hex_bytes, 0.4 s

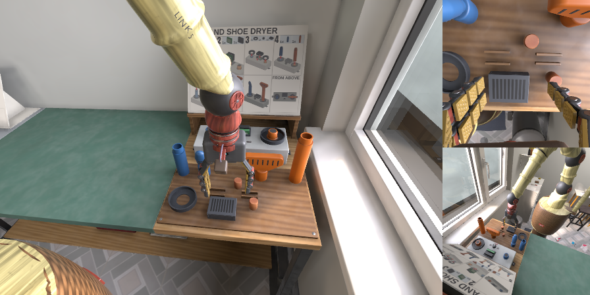R -6 457 357, 1 100 0, 100 -1 -5, 96. Base. Camera 517, -3 66 75, 100 5 0

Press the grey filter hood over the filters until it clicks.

7417868907FC80C87C461800800800
